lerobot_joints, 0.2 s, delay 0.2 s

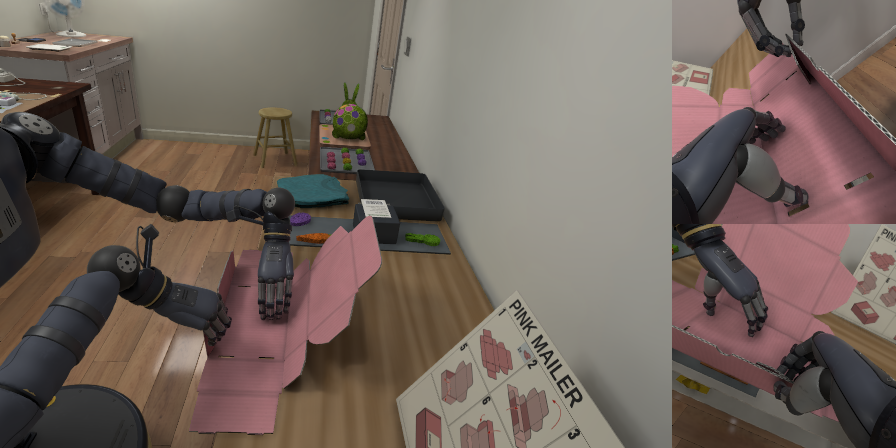R joints 61 40 -70 124 36 -80 83, 498 -63 845, 5 28 -96, 100 -1 5, 6, tips 15 39 121, 20 61 123, 4 59 122, -13 61 121, -28 63 109. L joints 55 15 -37 67 73 -89 -59, 601 73 797, 1 -1 -100, 1 100 -1, 84, tips 15 3 125, 21 -97 125, 4 -96 125, -12 -98 122, -28 -97 106. Torso joints 581. Base. Camera 670 -665 1428, 8 86 -50, 100 -5 8
{"right_j1.pos": 61.4, "right_j2.pos": 40.4, "right_j3.pos": -70.0, "right_j4.pos": 124.4, "right_j5.pos": 36.0, "right_j6.pos": -79.7, "right_j7.pos": 83.0, "right_grip.pos": 7, "right_thumb_x.pos": 14.6, "right_thumb_y.pos": 38.5, "right_thumb_z.pos": 121.5, "right_index_x.pos": 19.8, "right_index_y.pos": 60.6, "right_index_z.pos": 123.3, "right_middle_x.pos": 3.8, "right_middle_y.pos": 59.3, "right_middle_z.pos": 122.4, "right_ring_x.pos": -12.5, "right_ring_y.pos": 60.7, "right_ring_z.pos": 121.5, "right_little_x.pos": -27.6, "right_little_y.pos": 63.0, "right_little_z.pos": 109.5, "left_j1.pos": 54.9, "left_j2.pos": 15.5, "left_j3.pos": -36.6, "left_j4.pos": 67.0, "left_j5.pos": 72.8, "left_j6.pos": -88.7, "left_j7.pos": -59.2, "left_grip.pos": 88, "left_thumb_x.pos": 15.1, "left_thumb_y.pos": 2.7, "left_thumb_z.pos": 124.7, "left_index_x.pos": 21.1, "left_index_y.pos": -96.9, "left_index_z.pos": 124.9, "left_middle_x.pos": 4.0, "left_middle_y.pos": -96.2, "left_middle_z.pos": 125.0, "left_ring_x.pos": -12.0, "left_ring_y.pos": -98.1, "left_ring_z.pos": 121.6, "left_little_x.pos": -28.0, "left_little_y.pos": -97.3, "left_little_z.pos": 105.6, "t1.pos": 580.5, "forward.pos": 0.0, "left.pos": 0.0, "turn_left.pos": 0.0}

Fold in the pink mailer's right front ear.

{"right_j1.pos": 56.0, "right_j2.pos": 48.6, "right_j3.pos": -68.6, "right_j4.pos": 128.1, "right_j5.pos": 27.6, "right_j6.pos": -72.1, "right_j7.pos": 85.1, "right_grip.pos": 36, "right_thumb_x.pos": 13.8, "right_thumb_y.pos": 23.0, "right_thumb_z.pos": 123.5, "right_index_x.pos": 20.5, "right_index_y.pos": 75.4, "right_index_z.pos": 125.3, "right_middle_x.pos": 3.8, "right_middle_y.pos": 71.0, "right_middle_z.pos": 124.4, "right_ring_x.pos": -12.5, "right_ring_y.pos": 71.9, "right_ring_z.pos": 121.5, "right_little_x.pos": -28.1, "right_little_y.pos": 75.6, "right_little_z.pos": 109.5, "left_j1.pos": 54.9, "left_j2.pos": 15.0, "left_j3.pos": -37.8, "left_j4.pos": 65.5, "left_j5.pos": 71.7, "left_j6.pos": -88.8, "left_j7.pos": -59.4, "left_grip.pos": 91, "left_thumb_x.pos": 15.4, "left_thumb_y.pos": 3.0, "left_thumb_z.pos": 124.2, "left_index_x.pos": 21.5, "left_index_y.pos": -97.1, "left_index_z.pos": 125.5, "left_middle_x.pos": 4.0, "left_middle_y.pos": -101.2, "left_middle_z.pos": 127.1, "left_ring_x.pos": -12.1, "left_ring_y.pos": -97.9, "left_ring_z.pos": 121.7, "left_little_x.pos": -27.9, "left_little_y.pos": -97.9, "left_little_z.pos": 106.6, "t1.pos": 579.9, "forward.pos": 0.0, "left.pos": 0.0, "turn_left.pos": 0.0}
